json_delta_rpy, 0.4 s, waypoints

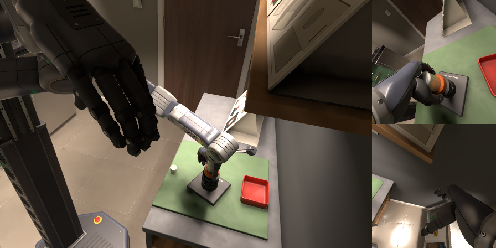R 547 -104 1421, 0 0 -100, 100 0 0, 96, tips 15 -12 123, 21 106 124, 4 106 125, -13 107 122, -28 104 102. L 528 332 940, -1 -1 -100, 61 -79 0, 57, tips 16 -11 125, 21 -83 125, 3 -82 125, -12 -76 122, -28 -78 109. Base. Camera 746 -266 1592, -40 70 -59, 84 53 6

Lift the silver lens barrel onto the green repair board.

{"right": {"position": {"x": 0.1, "y": -0.3, "z": -0.1}, "rotation": {"roll": 0.0, "pitch": -0.1, "yaw": 0.0}}, "left": {"position": {"x": 0.0, "y": 0.5, "z": 1.9}, "rotation": {"roll": -0.6, "pitch": -3.4, "yaw": -6.7}, "grip": 0.74, "thumb": {"thumb_x": -1.1, "thumb_y": 6.7, "thumb_z": 0.0}, "index": {"index_x": 0.0, "index_y": -7.0, "index_z": 0.0}, "middle": {"middle_x": 0.0, "middle_y": -7.0, "middle_z": 0.0}, "ring": {"ring_x": 0.0, "ring_y": -14.0, "ring_z": 0.0}, "little": {"little_x": 0.0, "little_y": -13.0, "little_z": -1.0}}}
